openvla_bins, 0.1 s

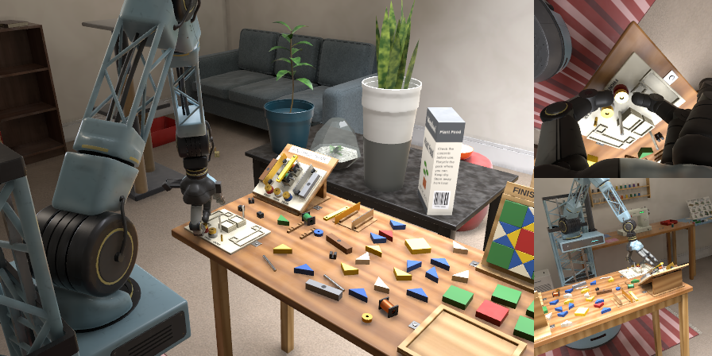R -186 140 1465, 4 85 52, 13 -52 85, 27, tips 0 -26 158, 30 122 159, 0 24 160, -30 120 161. Base. Camera 754, -2 -91 -41

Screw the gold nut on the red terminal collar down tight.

128 128 128 128 125 126 46 128 128 128 128 128 128 128 128 128 128 128 128 128 128 128
